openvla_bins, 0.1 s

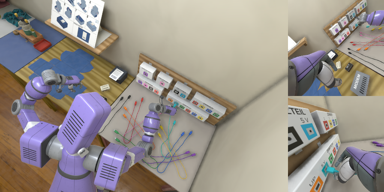R 237 87 1328, 35 -19 92, 83 52 -21, 8, tips 9 34 122, 15 69 125, 6 45 63, -10 43 56. L -449 -47 1124, -9 50 86, -77 51 -38, 15, tips 15 -25 124, 15 -68 125, 6 -43 75, -10 -40 67. Base. Camera 1251, 10 -50 -86

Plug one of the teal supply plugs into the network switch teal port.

127 129 128 129 128 127 27 130 126 129 128 128 128 128 128 130 128 128 130 128 128 128 128 128 128 42 128 128 128 128 128 128 128 128 128 128 128 128 128 128 128
